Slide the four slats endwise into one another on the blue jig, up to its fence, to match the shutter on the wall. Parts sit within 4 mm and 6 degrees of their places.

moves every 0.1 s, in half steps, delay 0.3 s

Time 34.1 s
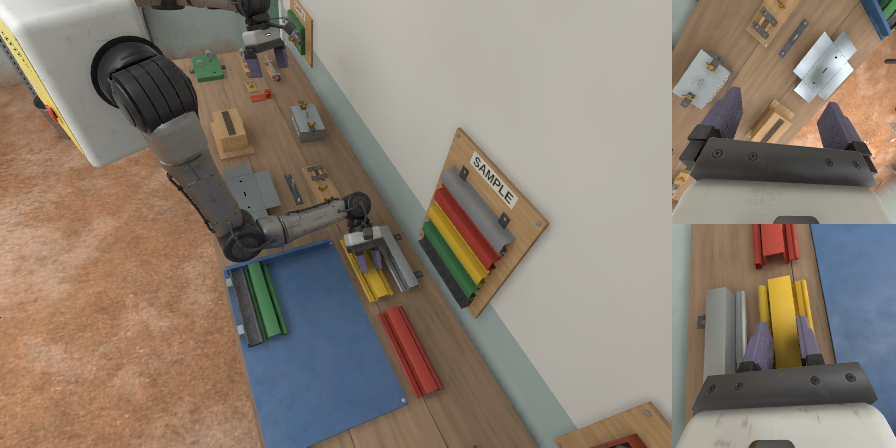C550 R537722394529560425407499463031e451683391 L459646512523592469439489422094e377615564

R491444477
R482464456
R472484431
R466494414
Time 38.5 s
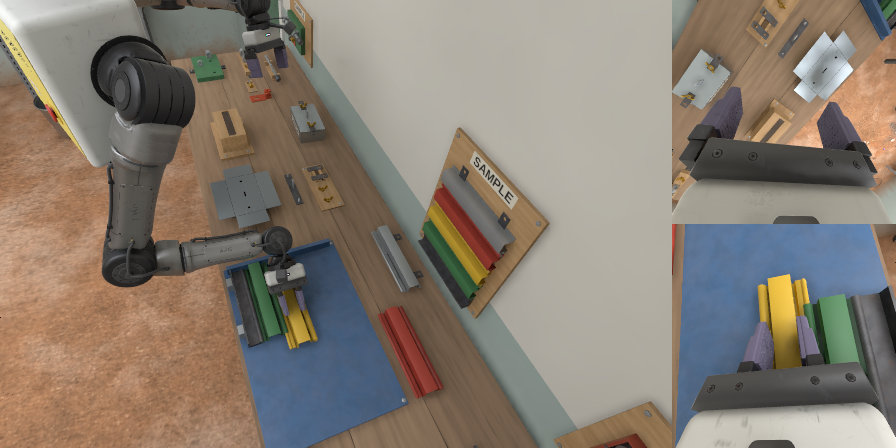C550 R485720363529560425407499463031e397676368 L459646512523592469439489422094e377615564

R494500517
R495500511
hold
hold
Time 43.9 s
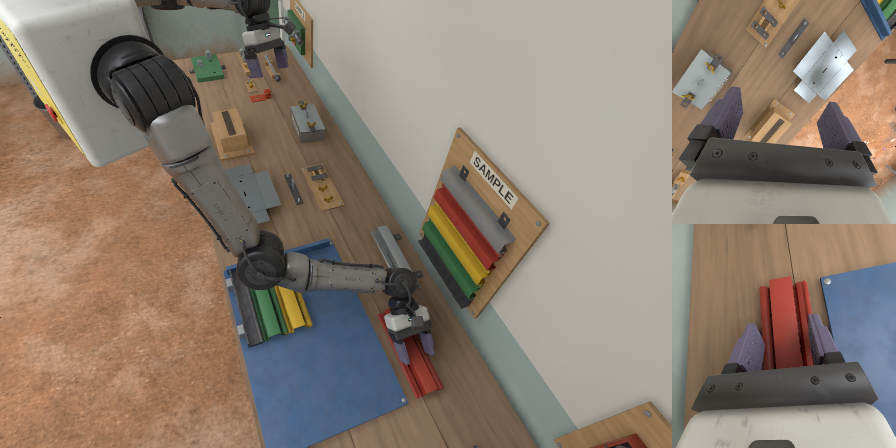C550 R561722335529558424407500464056e469672367 L459646512523592469439489422094e377614564

R500500500500500500460
hold
hold
R500498500
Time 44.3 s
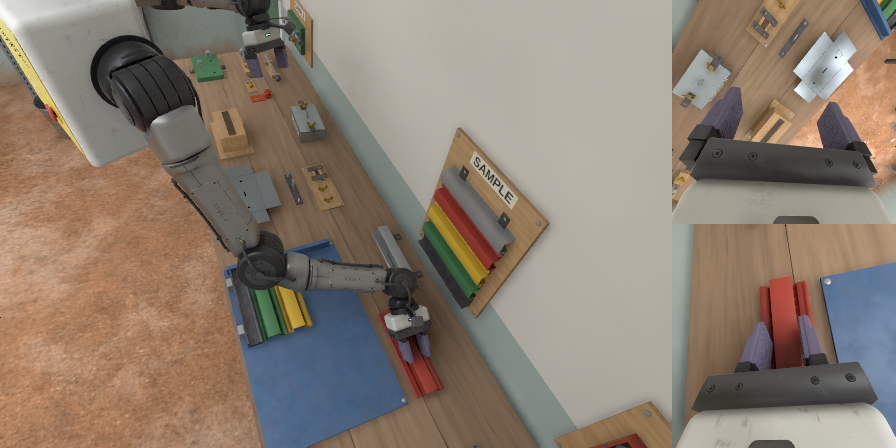C550 R561722335529558424407500464032e469672367 L459646512523592469439489422094e377614564

R500484500
R498468498
R491454495
R475450491
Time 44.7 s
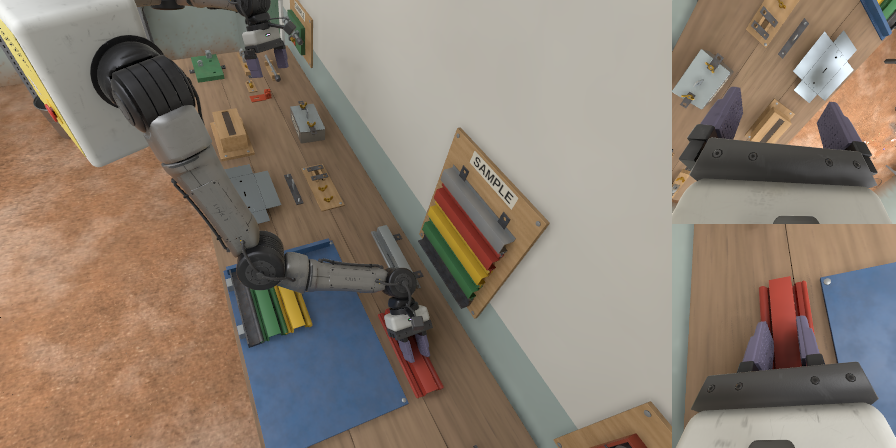C550 R561722335529558424407500464031e469673367 L459646512523592469439489422094e377614564

R445466485
R420488477
R403500469
R397502468e397512470
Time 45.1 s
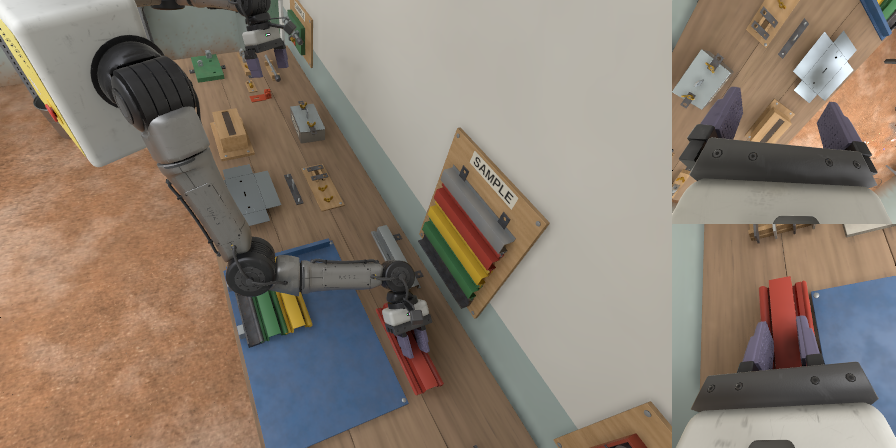C550 R557712334529558424407500464031e464673364 L459646512523592469439489422094e377614564

R397502468500498500500e393506474
R399504470e398500476
R416514473
R437526480
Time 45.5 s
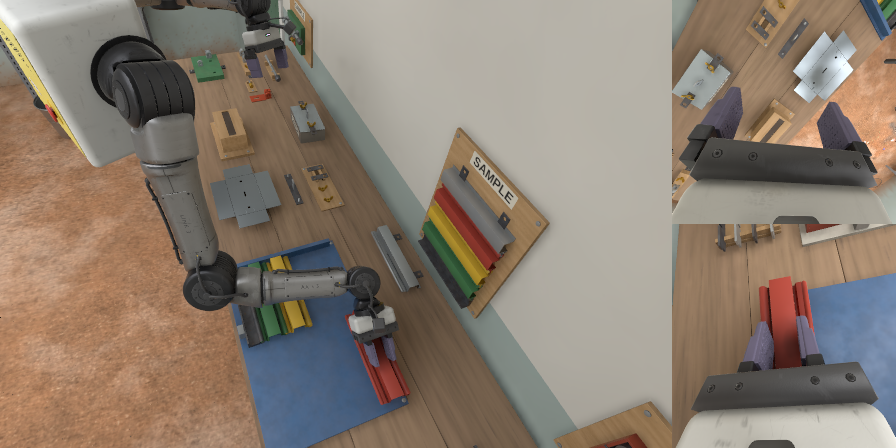C550 R536712327530558424407500464031e444677356 L459646512523592469439489422094e377615564

R464532491
R486532498
R498520500
R502508500
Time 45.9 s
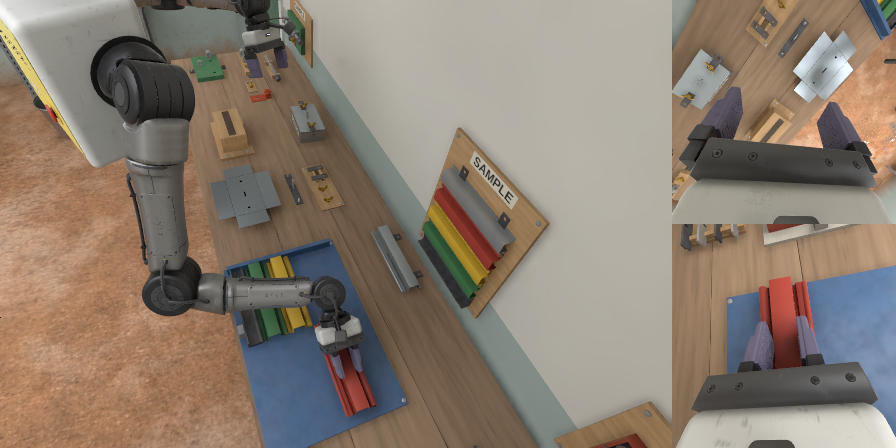C550 R519716322530558424407500463031e425676352 L459646512523592469439489422094e377615564

hold
hold
hold
hold
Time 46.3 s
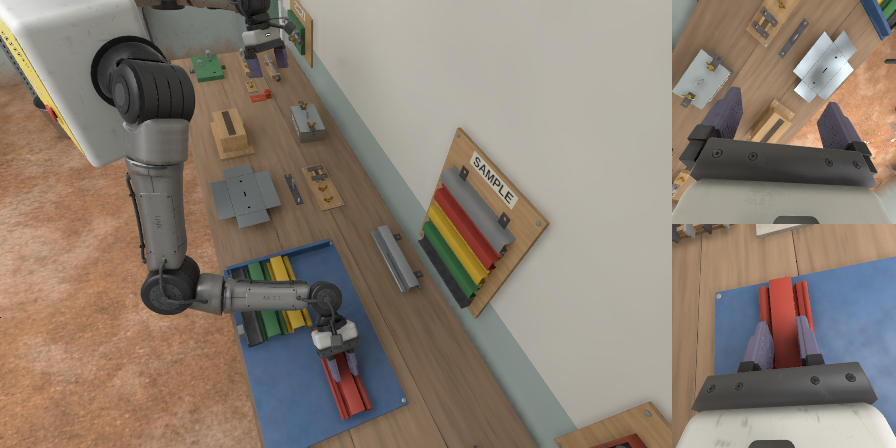C550 R518720322530558424407500463031e424676353 L459646512523592469439489422094e377615564

R497502508
R494506517500498502500
R493504523
R491500523
R490500528
R485500536
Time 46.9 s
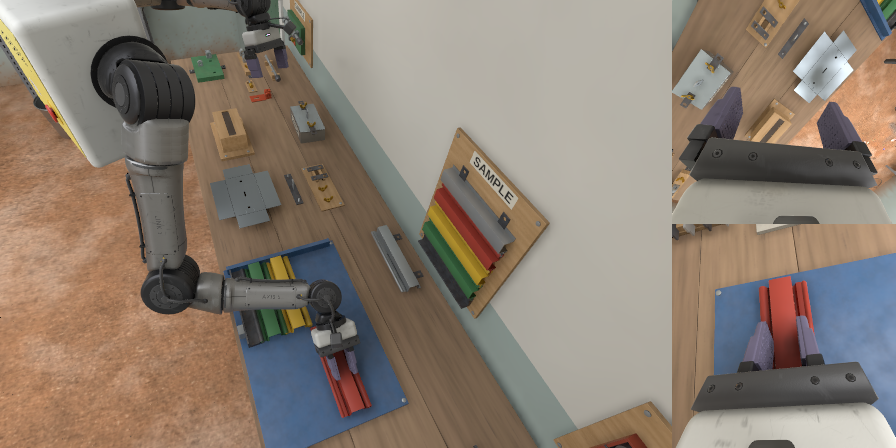C550 R517720324530558424407499463031e424677354 L459646512523592469439489422094e377615564

R479500553
R473500566
R470500575
R468500577
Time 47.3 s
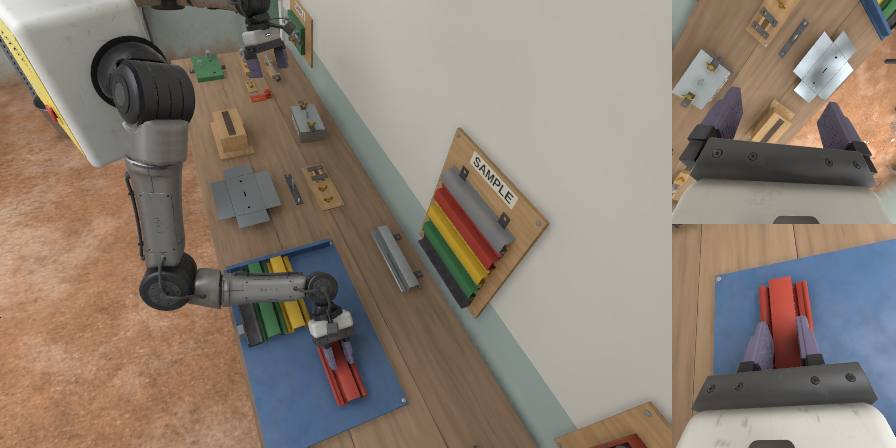C550 R515720330530558424407499462031e421678357 L459646512523592469439489422094e377615564

R468500577e472510548
R470500575
R470500577
R468498577
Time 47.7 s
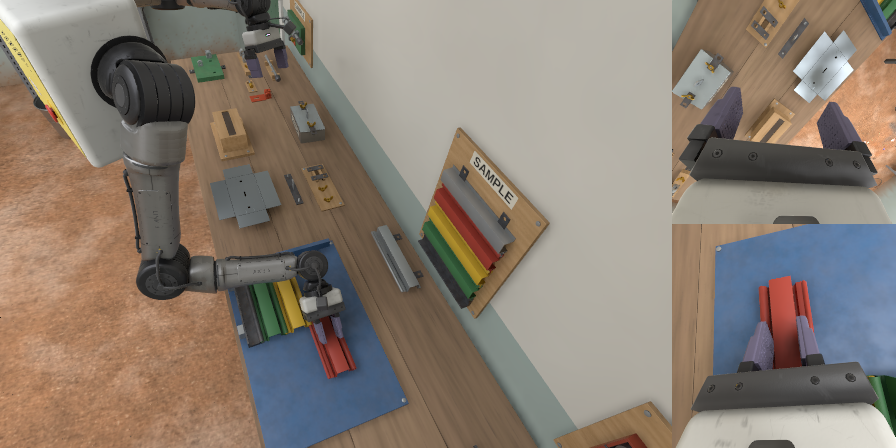C550 R509720346530558424407499462031e416680364 L459646512523592469439489422094e377615564

R470500573
R473500566
R481498551
R487500536
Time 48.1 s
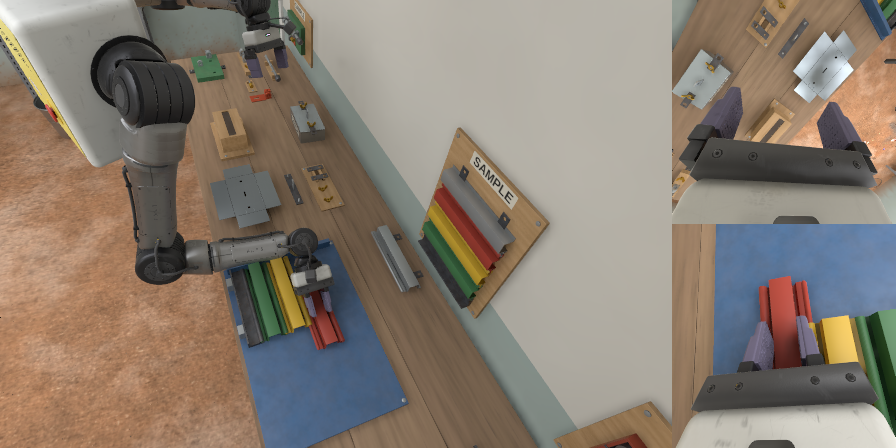C550 R502720362530558424407499462031e410681374 L459646512523592469439489422094e377615564

R491500523
R492500517
hold
R497500506502500500500
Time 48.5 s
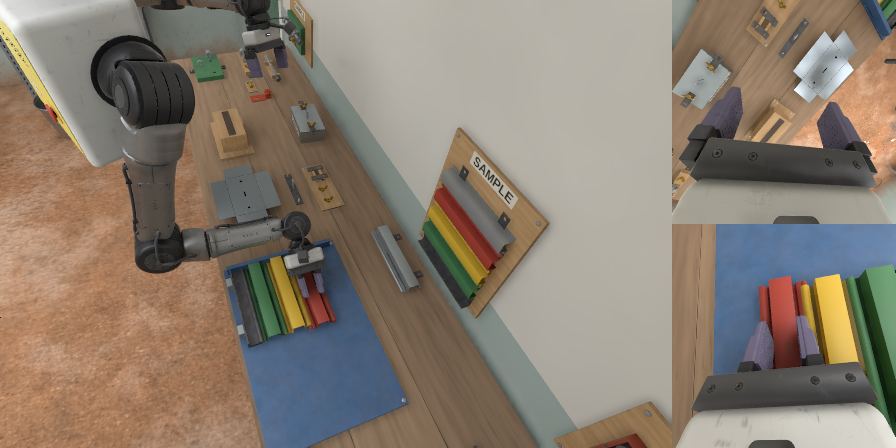C550 R497720374530558424407499462031e407682381 L459646512523592469439489422094e377615564

hold
hold
R499502506500500500515
hold
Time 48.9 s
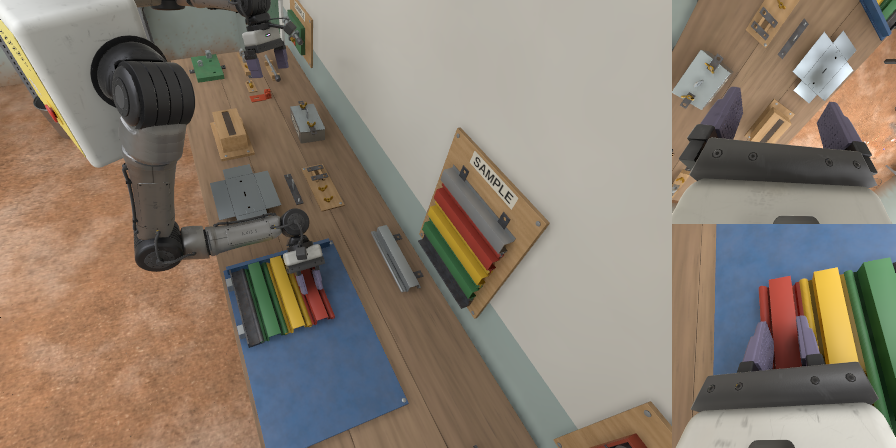C550 R496720376530558424407500462031e407682382 L459646512523592469439489422094e377615564

hold
hold
R498500500
hold
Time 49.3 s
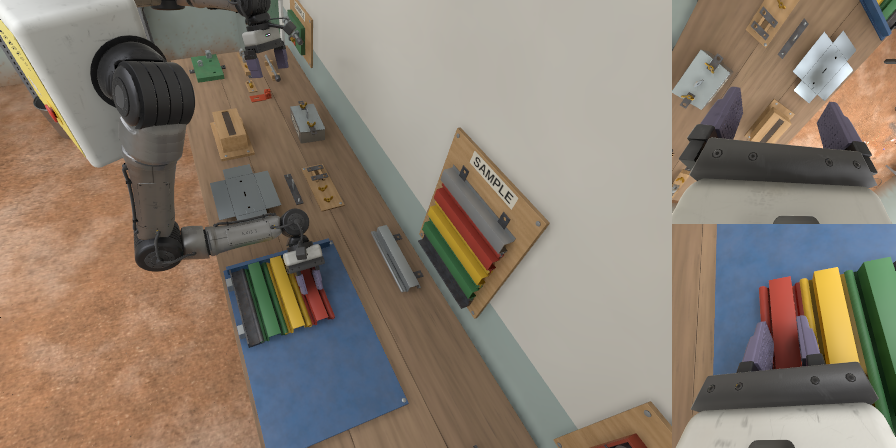C550 R496720376531557424407500462036e407682382 L459646512523592469439489422094e377615564

R500492498
R500476500
R508462503500500500510
R523454509
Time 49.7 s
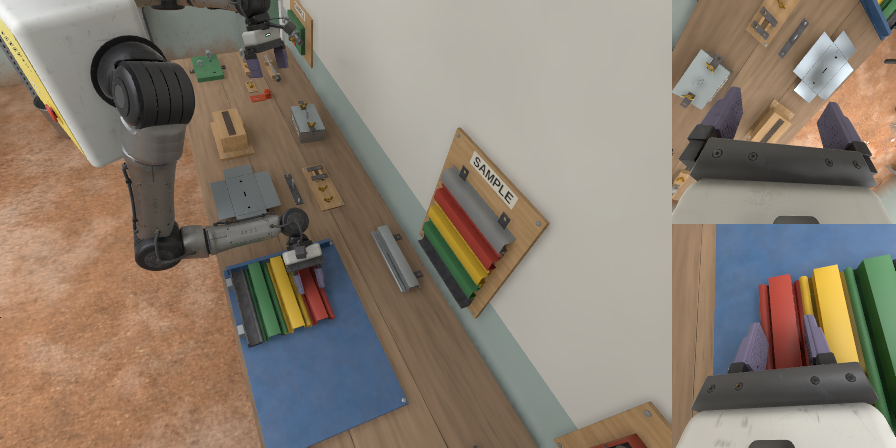C550 R496720376531558424407500462046e407682382 L459646512523592469439489422094e377615564

R547460520
R575478532500502500500
R592492540
R601498543500502500500
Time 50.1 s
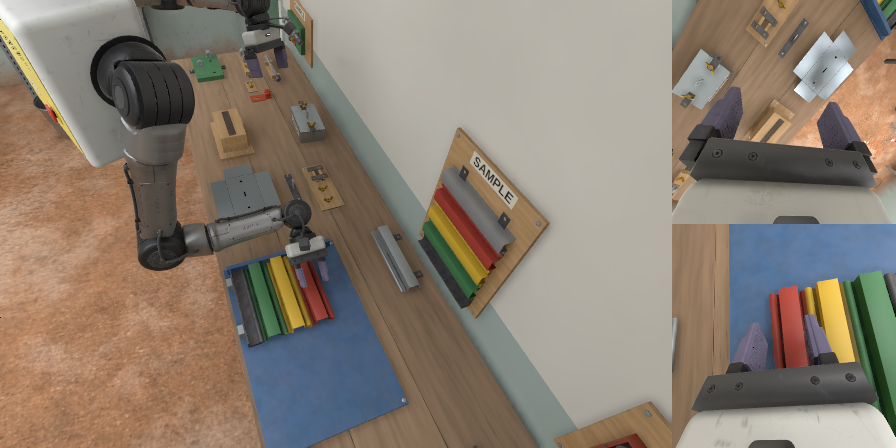C550 R500712378531558424407500462053e408682383 L459646512523592469439489422094e377615564

R601500543
R603498542502502500500
R601498543
R601498543
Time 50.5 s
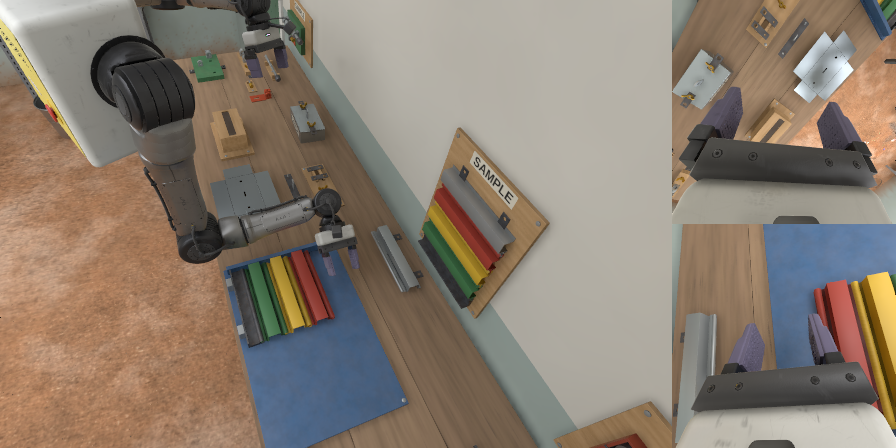C550 R520710386529558424407499464056e427685390 L459646512523592469439489421094e377615564

R597498543500502500500
R595498541
R579498533
R554500523502500500500
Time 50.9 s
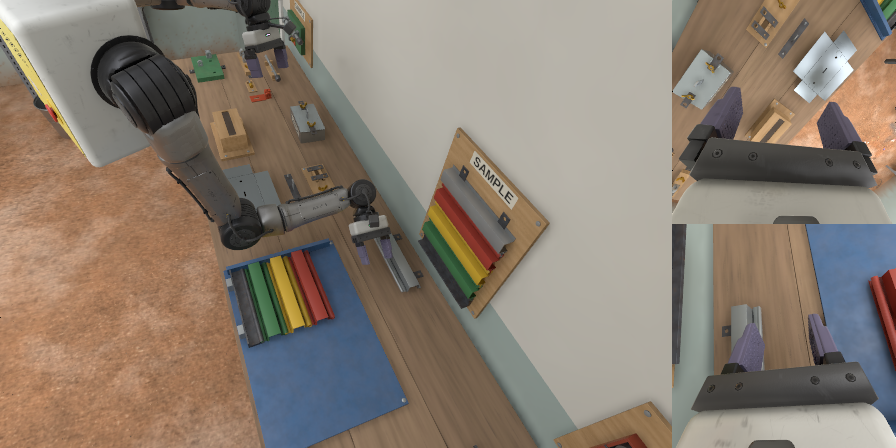C550 R542710396528558424406499465056e450683400 L459646512523592469439489421094e377615564

R526502513
R511500505
hold
R500500500
